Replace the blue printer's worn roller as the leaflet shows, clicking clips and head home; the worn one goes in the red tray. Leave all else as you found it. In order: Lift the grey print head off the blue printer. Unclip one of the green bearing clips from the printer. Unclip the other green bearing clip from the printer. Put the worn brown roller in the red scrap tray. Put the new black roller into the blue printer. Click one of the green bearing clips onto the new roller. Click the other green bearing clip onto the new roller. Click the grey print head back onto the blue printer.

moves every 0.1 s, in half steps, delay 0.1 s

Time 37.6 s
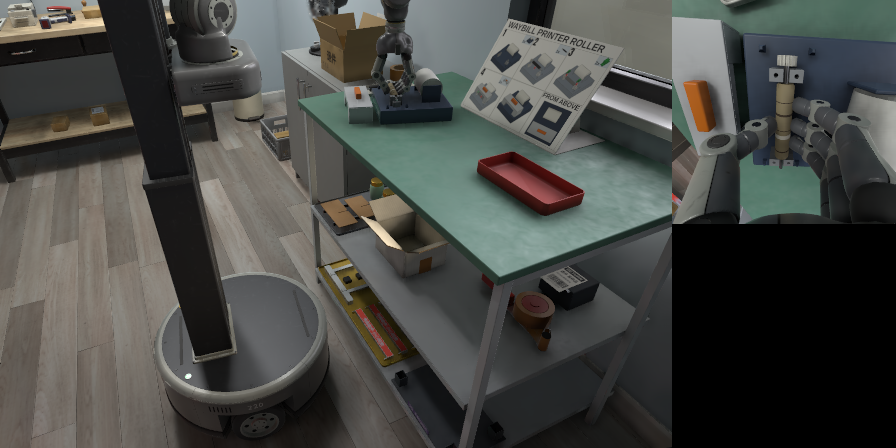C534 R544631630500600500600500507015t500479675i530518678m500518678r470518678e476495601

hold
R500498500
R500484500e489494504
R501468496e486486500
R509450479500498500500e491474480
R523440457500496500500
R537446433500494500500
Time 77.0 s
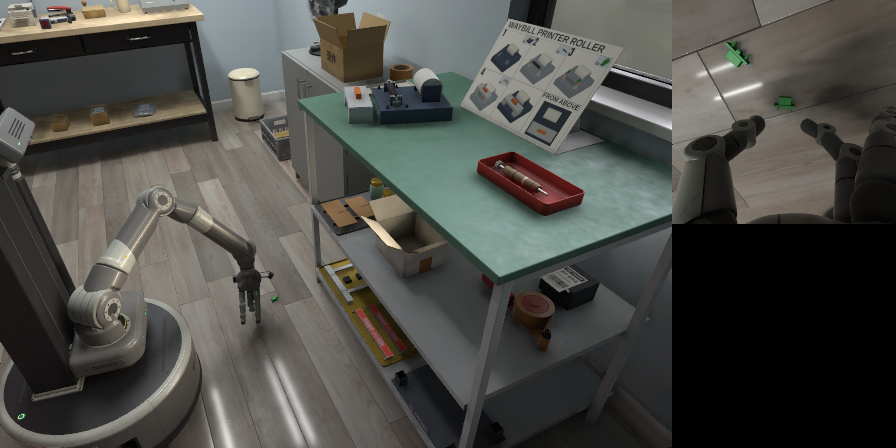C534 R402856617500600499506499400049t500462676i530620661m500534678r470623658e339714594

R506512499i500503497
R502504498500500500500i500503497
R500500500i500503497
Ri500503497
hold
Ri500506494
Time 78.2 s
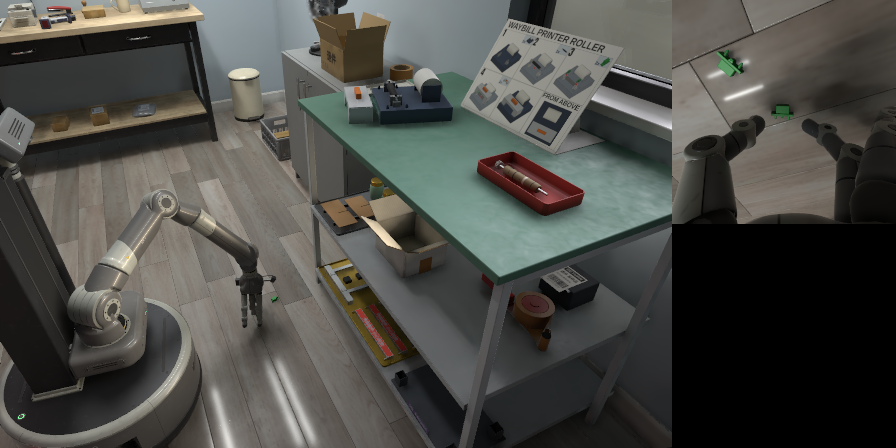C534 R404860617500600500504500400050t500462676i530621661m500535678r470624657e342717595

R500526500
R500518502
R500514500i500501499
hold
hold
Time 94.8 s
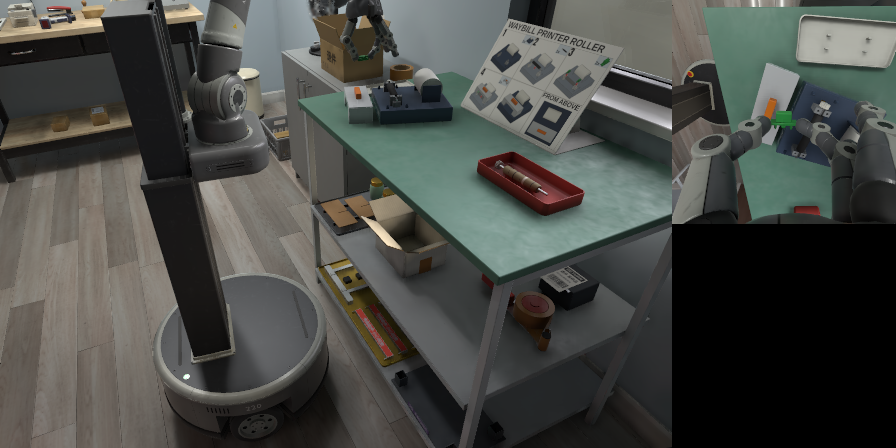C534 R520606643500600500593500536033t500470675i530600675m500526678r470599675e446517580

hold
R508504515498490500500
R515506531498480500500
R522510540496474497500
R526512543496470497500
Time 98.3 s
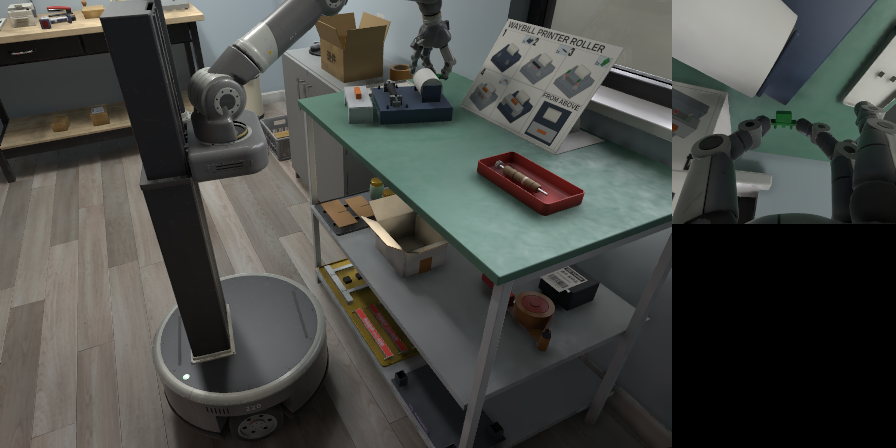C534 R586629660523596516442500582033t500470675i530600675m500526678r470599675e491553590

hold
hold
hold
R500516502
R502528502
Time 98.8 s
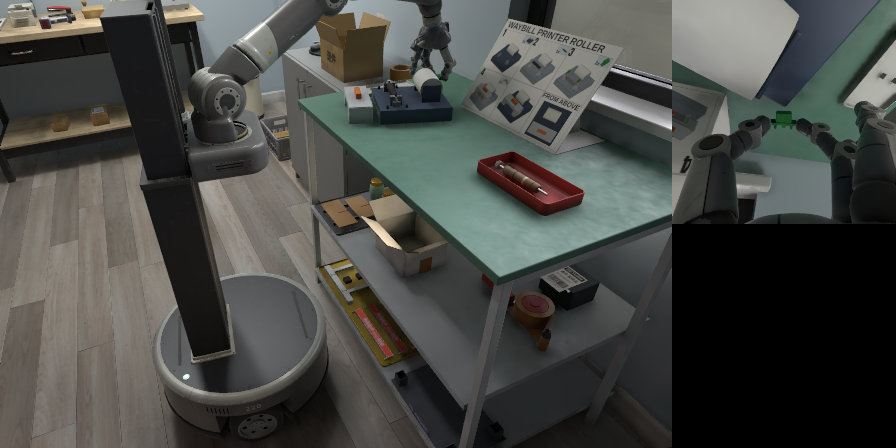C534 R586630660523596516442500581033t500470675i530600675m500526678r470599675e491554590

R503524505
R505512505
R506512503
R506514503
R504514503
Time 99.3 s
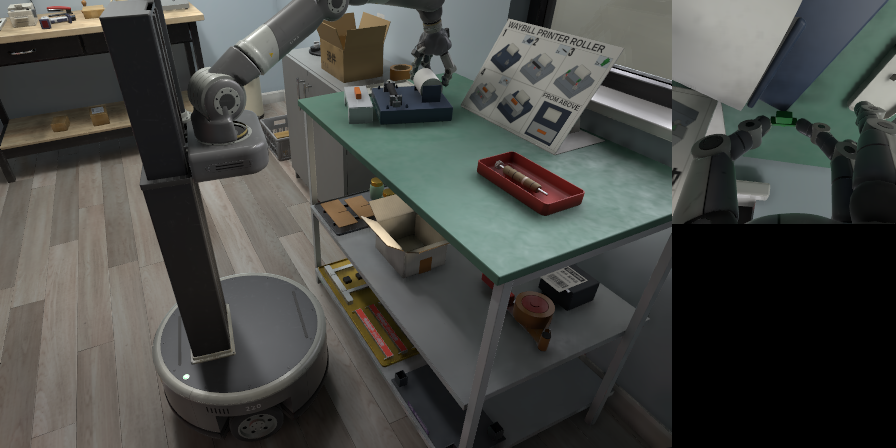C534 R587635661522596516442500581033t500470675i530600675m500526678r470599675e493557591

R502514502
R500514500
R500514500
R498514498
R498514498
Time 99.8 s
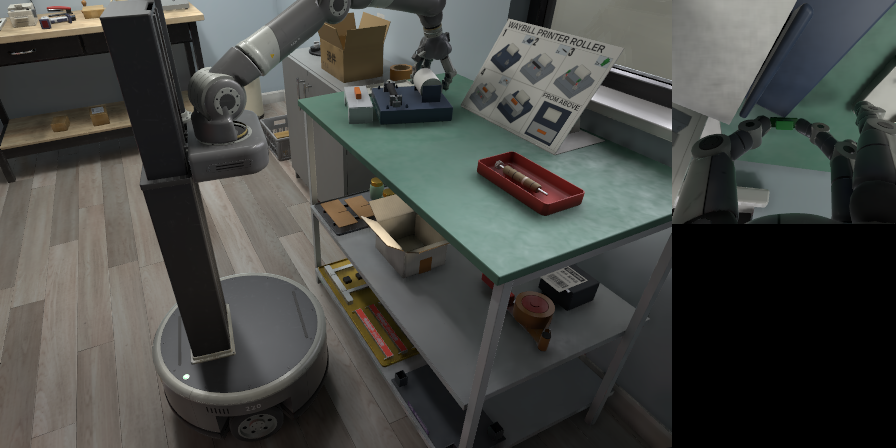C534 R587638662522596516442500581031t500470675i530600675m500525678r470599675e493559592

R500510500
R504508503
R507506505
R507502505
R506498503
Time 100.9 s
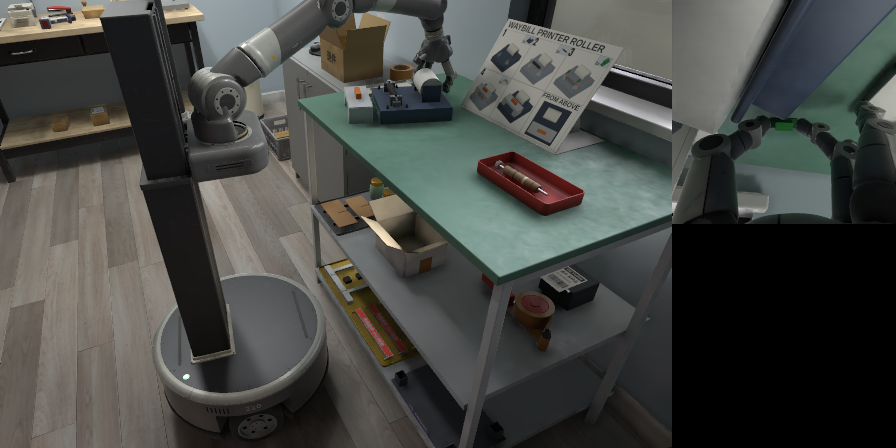C534 R589639663522596516442500581032t500470676i530600675m500526678r470599675e494561593

R466460511494482509500
R457476514494476511500
R453486513492474511500
R452488509490474511500
R450490506490472511500
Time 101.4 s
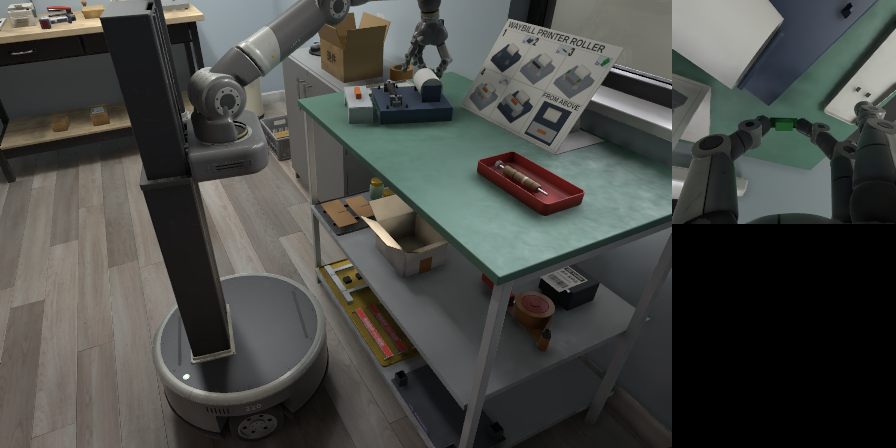C534 R580628665513598515428499570032t500470676i530600675m500526678r470599675e493560594

R451488500490472511500
R450486496490474511500
R450486494488474510500
R451486490489472508500
R454486485489472508500
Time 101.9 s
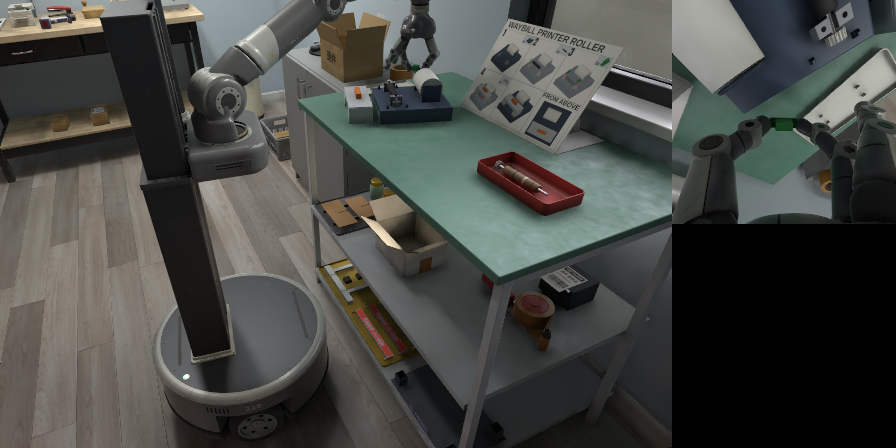C534 R566624665501600508413497549032t500470676i530600675m500526678r470599675e490558596

R455486479487472508500
R455490477487472508500
R457492475487474506500
R460494471485474506500
R463496468485472506500
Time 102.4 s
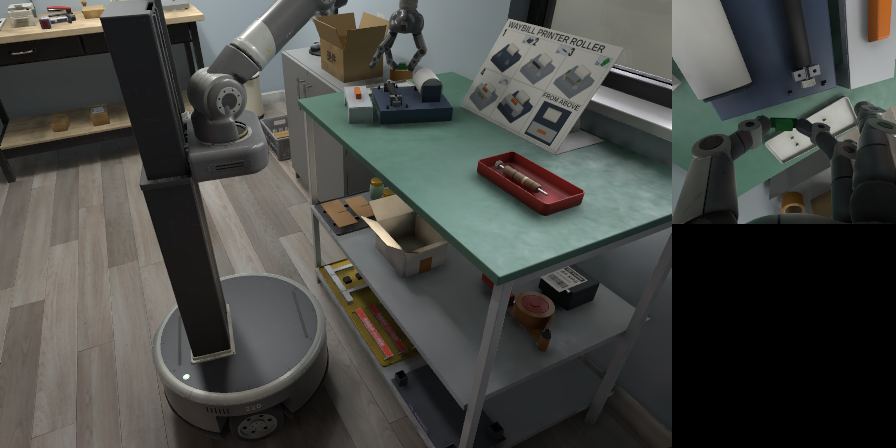C534 R553621660495600496403496524032t500470676i530600675m500526678r470599675e485550595

R465498464485472504500
R465500462485474504500
R471502465488476502500
R478506470489480502500
R485514479494488501500
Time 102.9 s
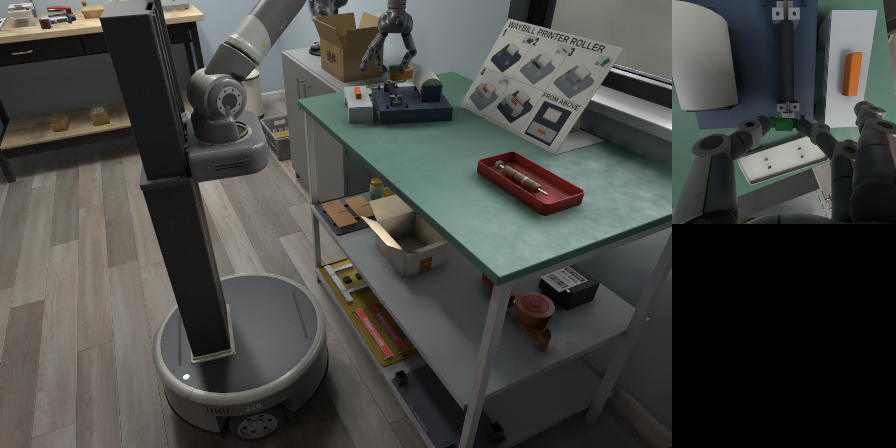C534 R544620650495598482400495499032t500470676i530600675m500526678r470599675e479541592

R493520493496494501500e493498505
R498514498e496504510
R500506500
hold
hold
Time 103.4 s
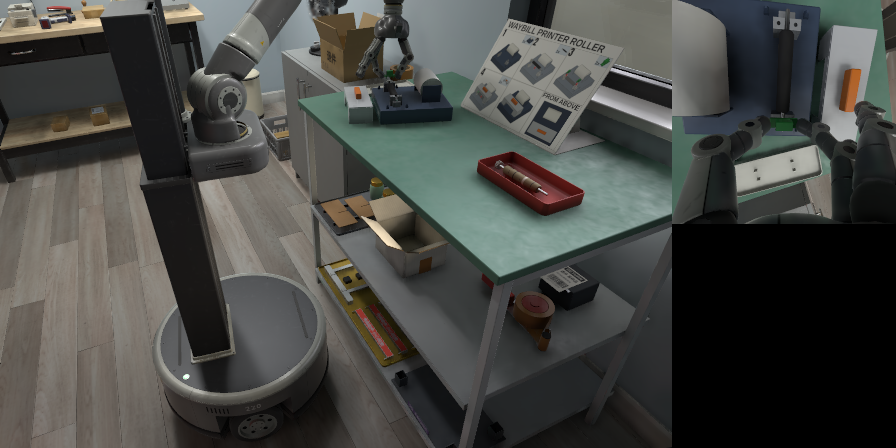C534 R542624647495598478400494493032t500470676i530600675m500526678r470599675e477540592

hold
R500510500500502498500
R498518502501502496500
R498518502
R500510500
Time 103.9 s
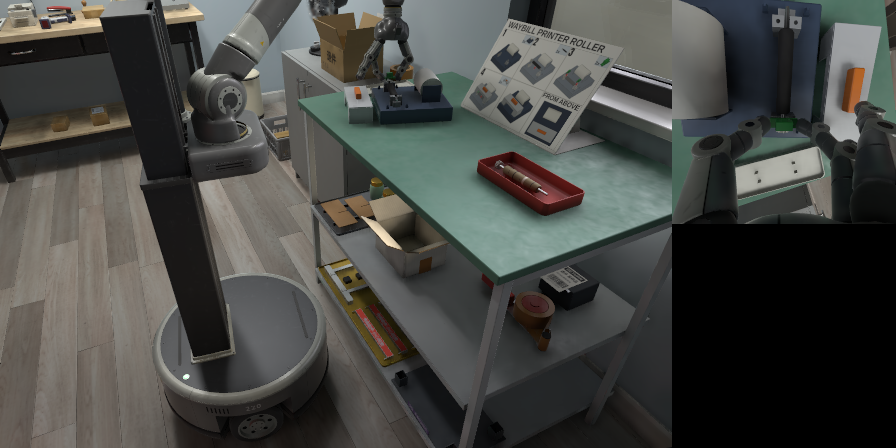C534 R542626647496598478400495494032t500470676i530600675m500526678r470599675e477540592

R500510498
R500510500
hold
hold
hold
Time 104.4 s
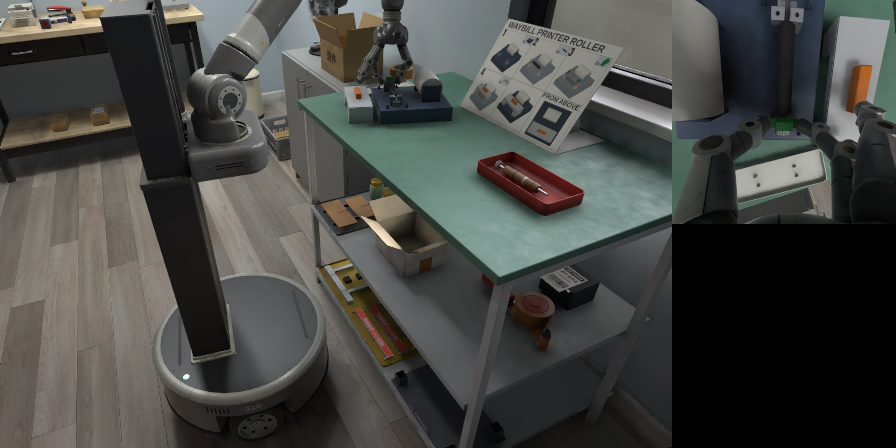C534 R542628648497598479400495494032t500470676i530600675m500526678r470599675e477540593

Rt500504499m500493498
Rt500500499m500499500
Rt500498500m500501500
Rt500497500m500503500
Rt500496500m500504500
Rt500495500i500507496m500506499r500507496
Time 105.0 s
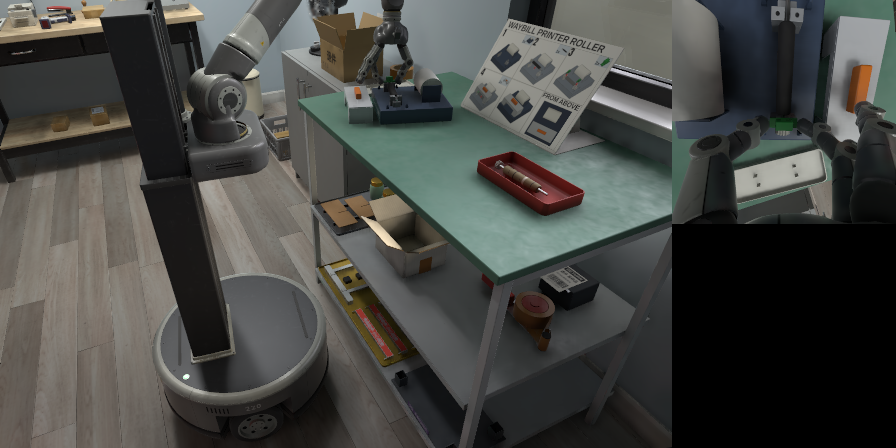C534 R542628648497598479400495494037t500468676i530600675m500528678r470599675e477540593

Rt500497500i500514491m500505500r500514491
Ri500514491r500515491
Ri500513491m500501500r500514490
Ri500513490r500513490
Ri500510492r500510492
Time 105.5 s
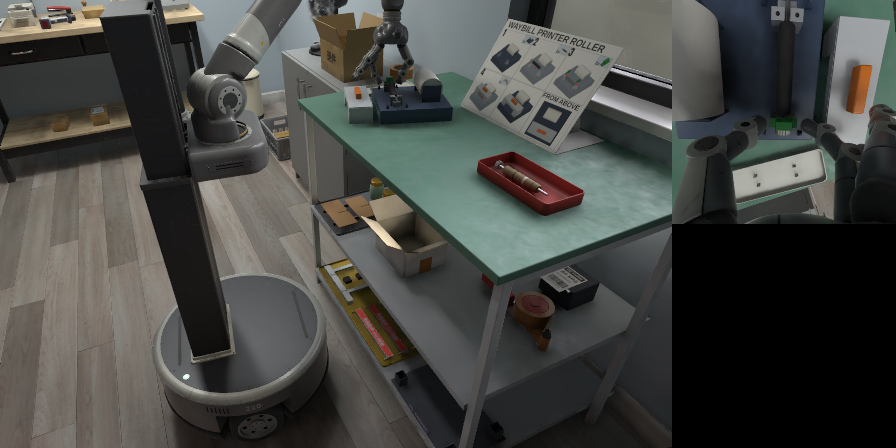C534 R542628648497598479400495494046t500464676i530616665m500533678r470615665e477540593

Ri500507494r500507494
hold
R500484498502502500500t500505500m500495500r500501499
R500454498502508500500i500501499
R500446498502518498500m500495500
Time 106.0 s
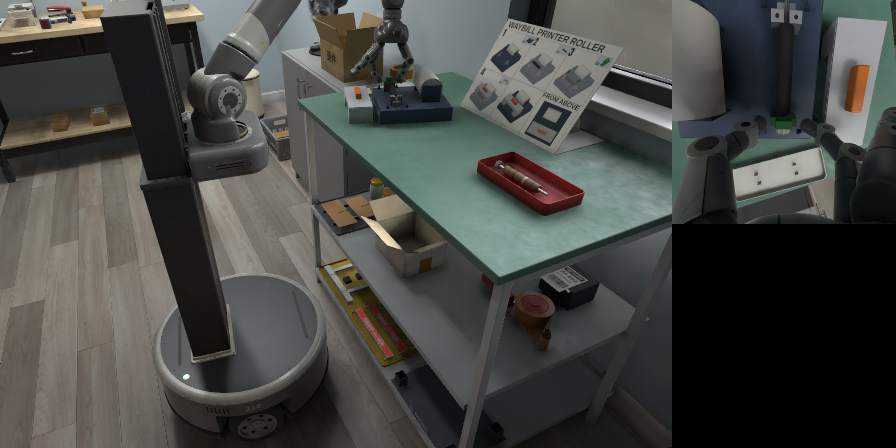C534 R542627648496598479400495495045t500465676i530624658m500533678r470622660e477540592

R500466500504528499500t500504500m500495500
R500484500504534501500t500504500m500495500
R503490496504536499500t500504500m500495500
R503490496504534499500t500504500m500495500
R500488498504534499500t500504500m500495500
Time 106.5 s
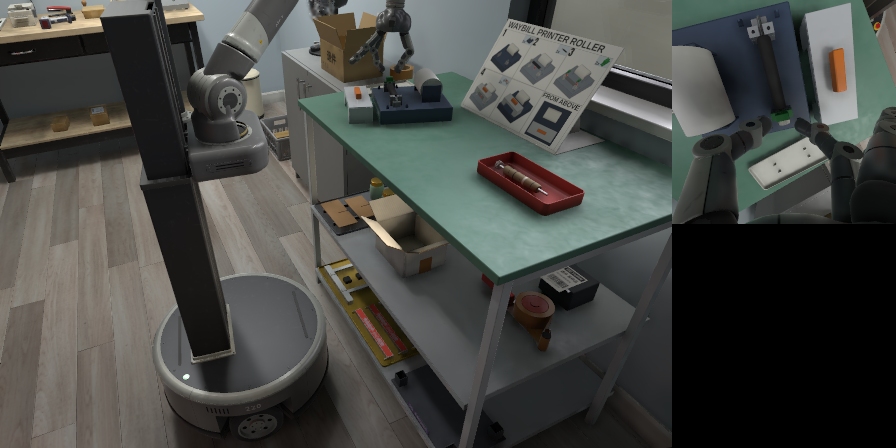C534 R542618647493599485403496524029t500472676i530623658m500524678r470623659e477538590

R500490500505536497500t500504500m500495500
R500492498505536497500t500504500m500495500
R499490496505534497500t500504500m500495500
R500492498503534496500t500504500m500495500
R500492500503534496500t500504500m500495500
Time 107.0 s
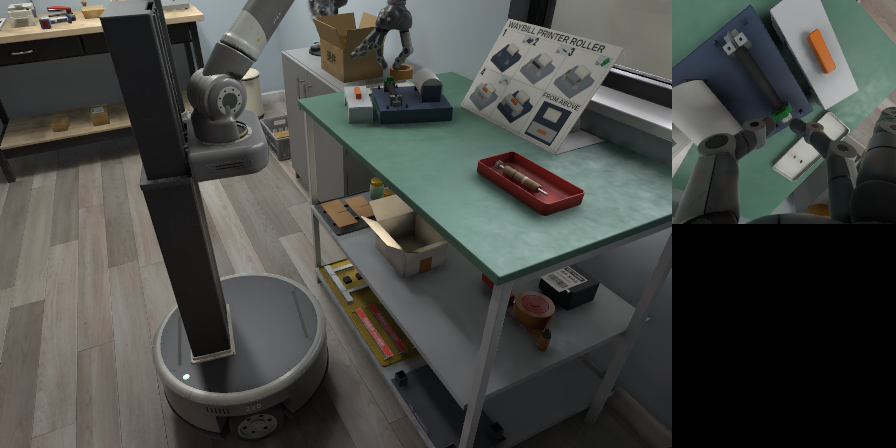C534 R542616647491599491417497556017t500477676i530623658m500517678r470623659e475535588

R498494500503534496500t500504500m500495500
R499496496503536496500t500504500m500495500
R501498496503536496500t500504500m500495500
R500504498503534496500t500504500m500495500
R500508498503534494500t500504500m500496500
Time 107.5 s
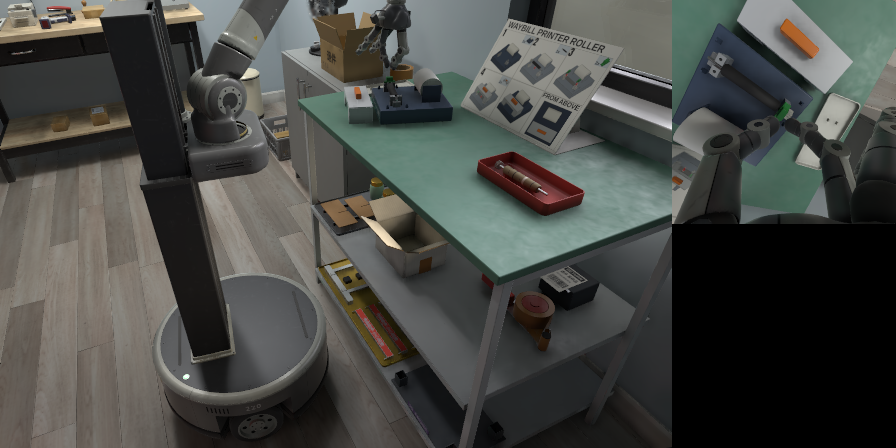C534 R542615647492600496438498579006t500482676i530623658m500511678r470623659e473532586

R498510498503534494500t500504500m500497500
R498510498503534496500t500504500
R500510498501534496500t500504500
R500510498501534494500t500504500
R500510500501532494500t500505500
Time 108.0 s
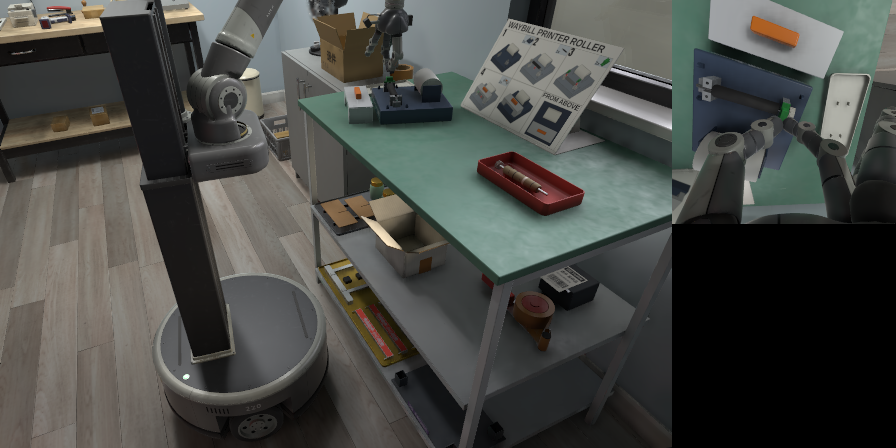C534 R542618646497600500471499596000t500487676i530623658m500508679r470623659e470530586

R498510498501528496500t500503499i500499500m500494498r500500499
R500508498500522498500i500497502m500494497r500498502e487498508
R500504500500516498500i500496503r500497503e489500508
R500500502498508498500t500503498i500499501r500498502
Rt500503499i500501499r500498501
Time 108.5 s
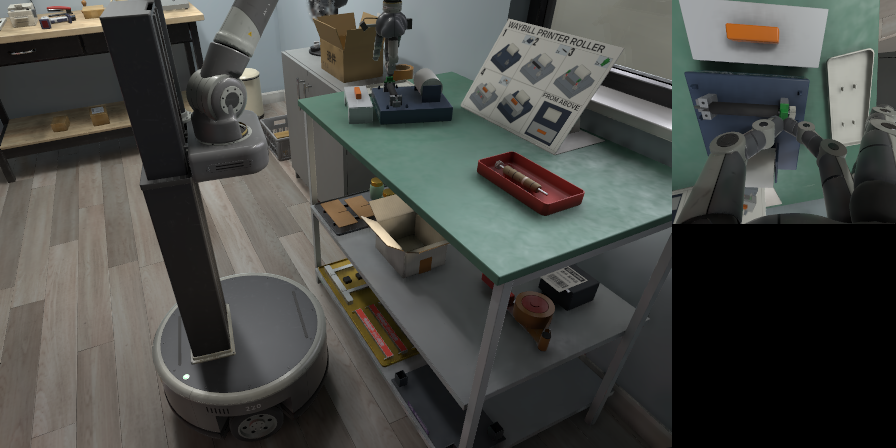C534 R542620646500600500492499600000t500488676i530616664m500507678r470619662e466529587

R500500500500500500500r500498501
Ri500501499m500495498r500499501
Rt500502499i500498501
R500502500i500496503
R500504500r500502498
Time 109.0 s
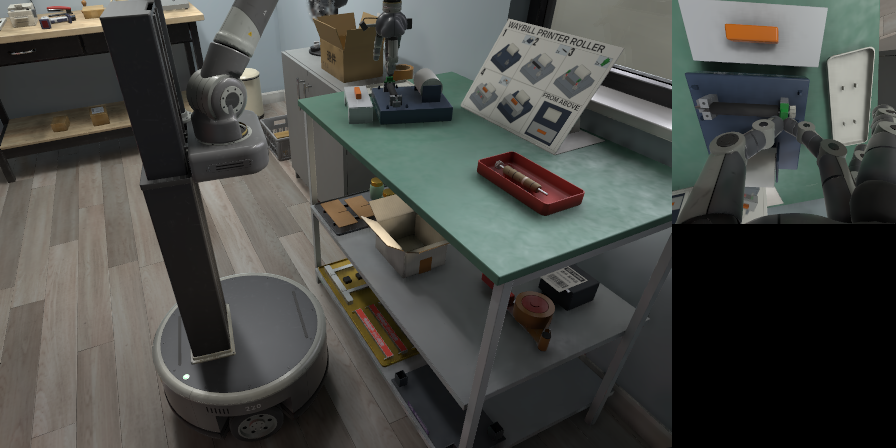C534 R542620646500600500493500600000t500488676i530616664m500507678r470615665e466529587

R500506500i500496503m500496498
R498506500i500498501
R498506500r500497502
R500508500i500499500r500496503
R500512500r500495503
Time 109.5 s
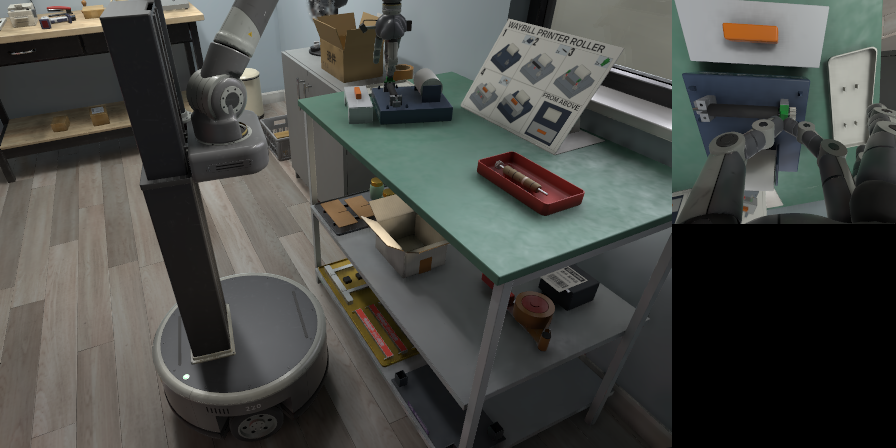C534 R542621646500600500493500600000t500488676i530611667m500507678r470615665e466529587

R500518500t500502499i500499501
R500524498m500497499r500498501
R501530496t500501499
R501532496t500506497i500501500m500492497r500501500
Rt500515493i500499500m500479491r500499501
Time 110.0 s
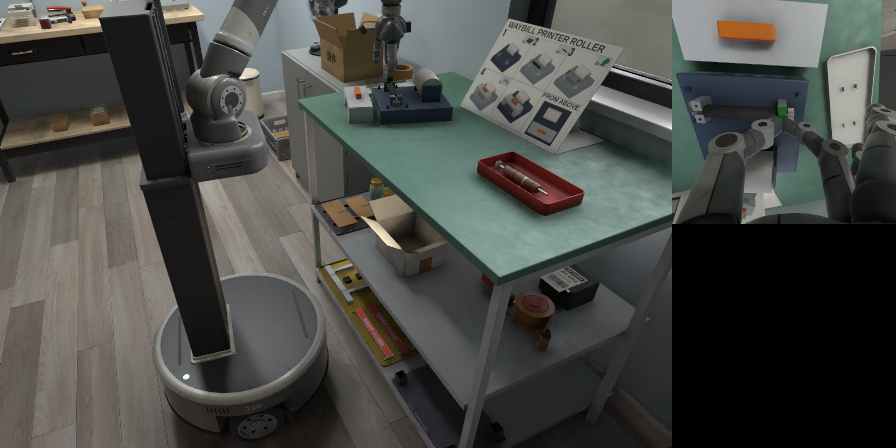C534 R542623647501600501493499600000t500487675i530611668m500506675r470611667e467529587

Rt500523488i500497502m500468482r500495503
R501528494t500524488m500467482r500493504
Ri500492504r500492505
R501512494498504502500t500519491i500495503m500473486r500497502
R501482494498508502500t500501497i500505496m500494496r500507496
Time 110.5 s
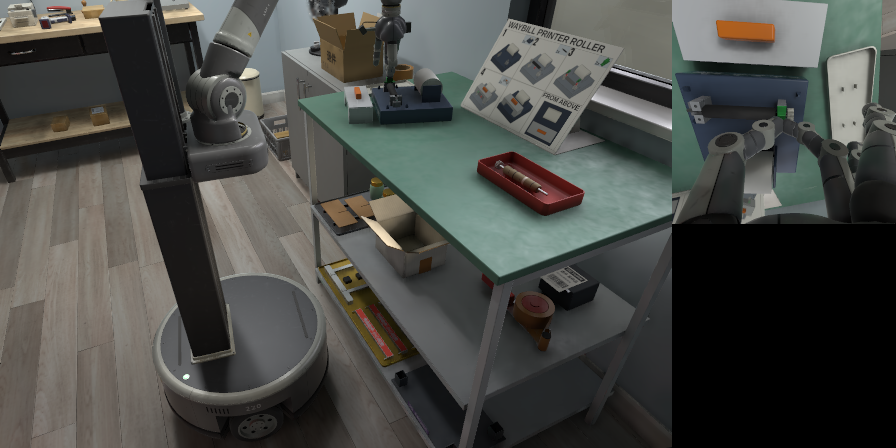C534 R542623647501600501493499600000t500489674i530605671m500505675r470604672e467529587

R485456494498512502500t500481501i500518488m500520502r500516489
R452440496500514500500t500477501i500518487m500530502r500516489
R421454498500516498500t500477502i500514489r500513490
R403480499500518500500r500508493
R395494498498516502500
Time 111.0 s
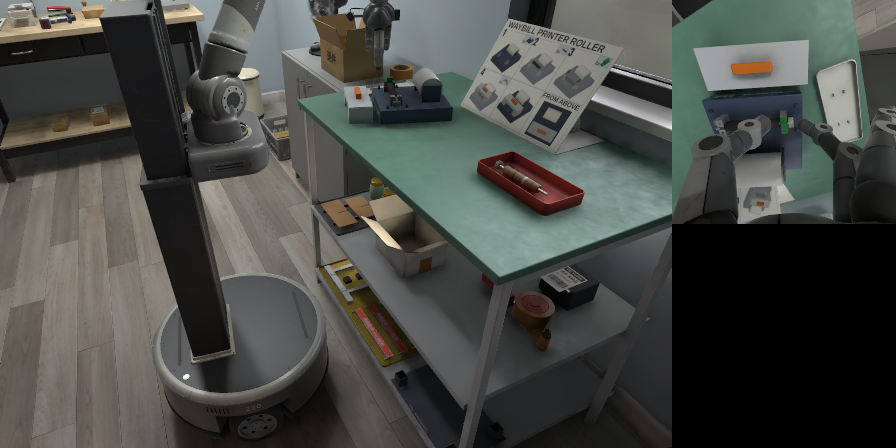C534 R530612646501600501507499600041t500468676i530621661m500532678r470622660e459523583

R393498495498514502500i500505496
R391498497500516500500r500504496
R393498497500516500500
R393498497500514502500i500501499
R393498497500514502500
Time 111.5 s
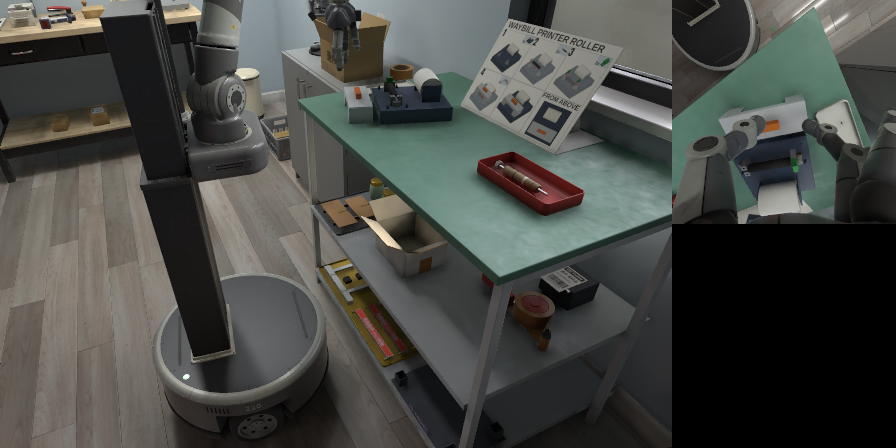C534 R500612645501600501522499598049t500463676i530625657m500535678r470622660e442513572

R393498497498516502500
R393498497498516502500
R393498497500514502500
R393498497500514502500
R393498497500516502500
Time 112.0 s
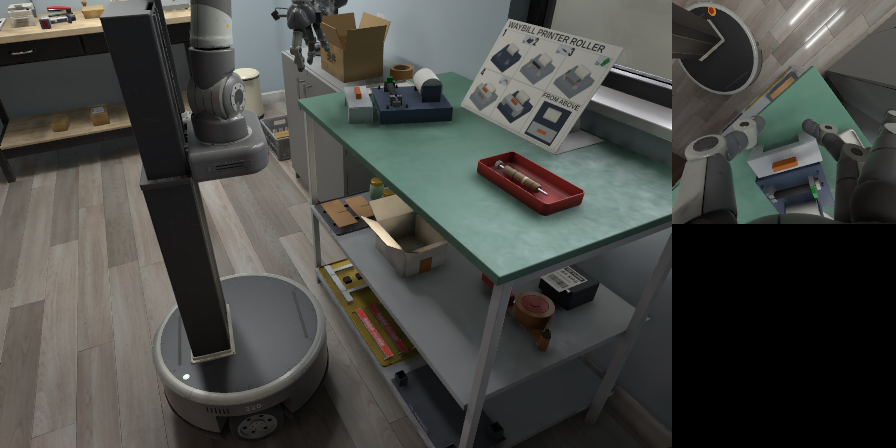C534 R470611645501600501536499593049t500463676i530625657m500535678r470622660e431508561

R395498498500516502500
R395498498500514502500
R393498497500514502500
R393504497500516502500
R395516498500516502500
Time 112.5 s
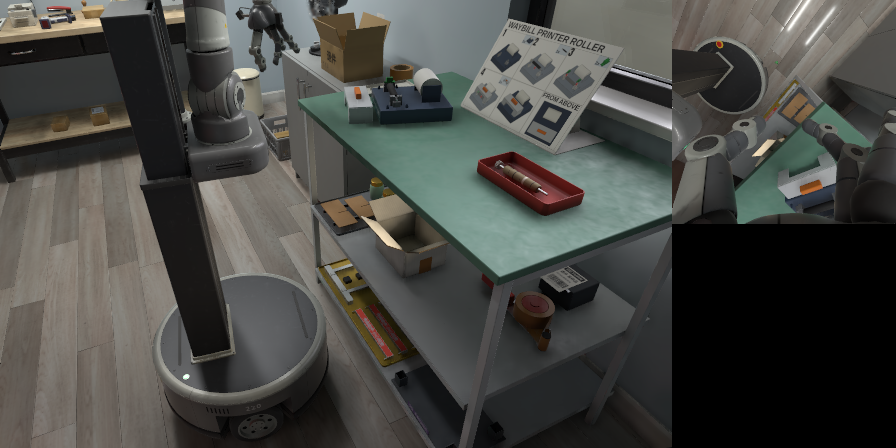C534 R443611644501600501549499587049t500463676i530625657m500535678r470622660e425506553

R401532497500514502500
R410550496500512502500
R425568498500510502500
R444586497500508502500
R464598496502506500500
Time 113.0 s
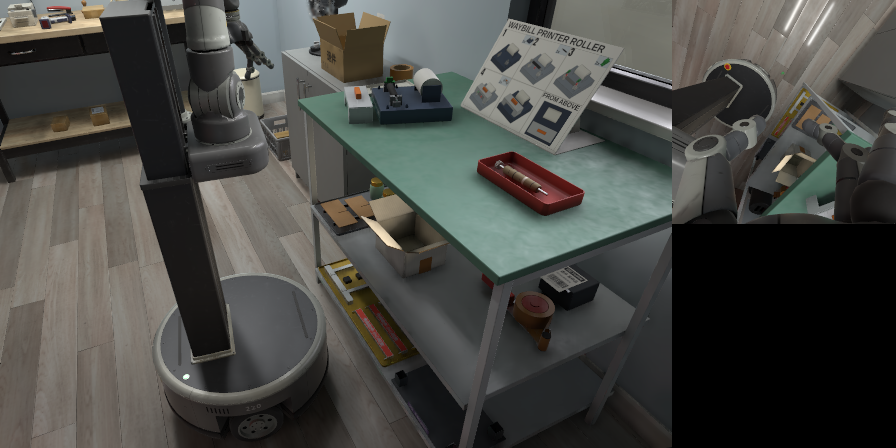C534 R415625643500600500560500580049t500463676i530625657m500535678r470622660e423507556

R482604497e493512558
R496606499502502502500
R504608499
R509608497
R509606497
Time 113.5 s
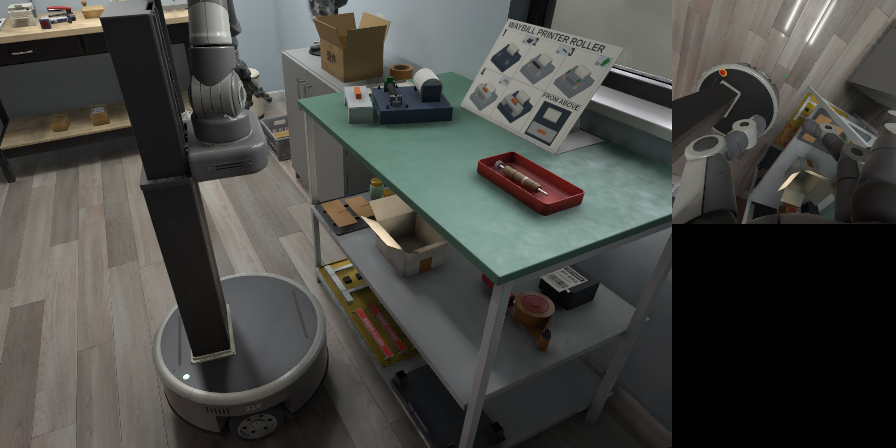C534 R412654643500600499563501578049t500463676i530625657m500535678r470622660e422511575

R506606499
R508606499
R508608499
R509608497
R508606499
